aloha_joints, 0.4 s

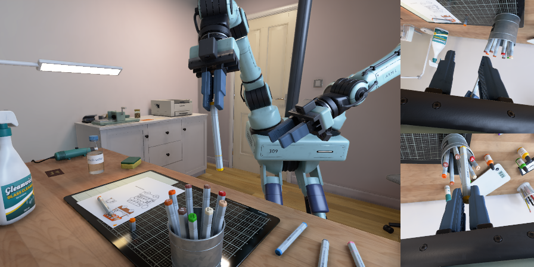R joints 12 19 -1 73 -13 51 8, 492 -372 987, 41 -2 -91, 33 93 13, 12. L joints 3 49 44 105 -53 3 -6, 377 -206 894, 22 -83 -51, 95 31 -9, 36. Torso joints 273. Camera 929 -377 1008, -98 -5 -18, -5 100 0
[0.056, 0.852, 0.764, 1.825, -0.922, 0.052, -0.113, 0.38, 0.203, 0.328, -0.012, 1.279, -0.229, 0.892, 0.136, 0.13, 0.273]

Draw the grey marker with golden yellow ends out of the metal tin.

[0.236, 1.146, 1.050, 1.732, -1.045, 0.212, -0.412, 0.38, 0.352, 0.165, 0.049, 1.619, 0.090, 0.908, -0.076, 0.00, 0.273]
